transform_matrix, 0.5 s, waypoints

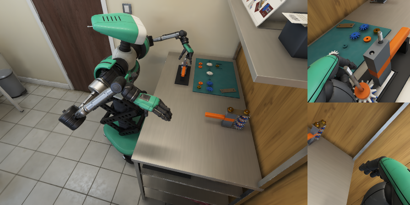R 414 -404 257, 31 1 -95, 95 1 31, 96, tips 15 -12 123, 21 106 124, 4 106 125, -13 107 122, -28 104 102. L 436 380 88, -13 -29 -95, -90 44 -1, 72, tips 15 12 123, 15 -106 124, 6 -44 74, -9 -41 66, -21 -39 59. Base. Camera 539 -857 815, -21 67 -71, 96 29 -1
right matrix: -0.007 0.950 0.312 0.414 1.000 0.006 0.005 -0.404 0.003 0.312 -0.950 0.257; gripper: 0.096; thumb: 0.015 -0.012 0.123; index: 0.021 0.106 0.124; middle: 0.004 0.106 0.125; ring: -0.013 0.107 0.122; little: -0.028 0.104 0.102
left matrix: -0.424 -0.896 -0.132 0.436 -0.846 0.444 -0.295 0.380 0.323 -0.013 -0.946 0.088; gripper: 0.072; thumb: 0.015 0.012 0.123; index: 0.015 -0.106 0.124; middle: 0.006 -0.044 0.074; ring: -0.009 -0.041 0.066; little: -0.021 -0.039 0.059
base: 0.000 0.000 0.000

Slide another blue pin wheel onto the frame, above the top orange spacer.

right matrix: -0.016 0.950 0.312 0.413 1.000 0.013 0.012 -0.404 0.007 0.312 -0.950 0.256
left matrix: -0.420 -0.899 -0.126 0.447 -0.850 0.438 -0.292 0.369 0.317 -0.015 -0.948 0.206; gripper: 0.059; thumb: 0.015 0.002 0.124; index: 0.015 -0.096 0.125; ring: -0.010 -0.041 0.066
